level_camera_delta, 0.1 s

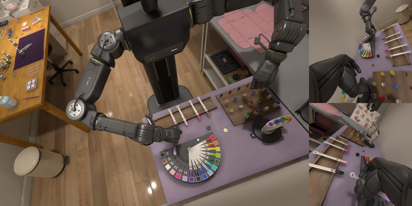R -59 732 231, -2 98 17, 100 2 0, 0, tips 14 29 91, 15 47 92, 5 36 58, -8 34 52, -18 33 47. L 289 599 373, 0 100 0, 59 0 81, 7, tips 14 -25 91, 15 -53 92, 6 -36 63, -8 -34 55, -18 -33 50. Base. Camera 809, -18 86 48, 98 20 0

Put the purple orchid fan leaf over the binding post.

R541501442498522501501t500502500i500498499m500500501r500500500l500500500 L500500500500500500499t500500500i500500500m500500500r500500500l500500499 B500500500
